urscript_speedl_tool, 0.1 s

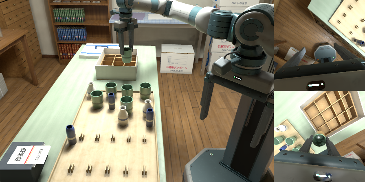R -55 453 1144, 0 100 -1, 69 0 72, 56. L 234 375 430, 0 100 0, -68 0 73, 128. Base. Camera 632, 0 53 85, 100 0 0

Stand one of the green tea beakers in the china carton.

speedl(in_tool([0.030, 0.047, 0.029, 0.00, 0.00, 0.00]), a=5) # right
rq_move(160) # right
speedl(in_tool([0.000, 0.000, 0.000, 0.00, 0.00, 0.00]), a=5) # left
rq_move(0) # left
set_base([0.000, 0.000, 0.00])
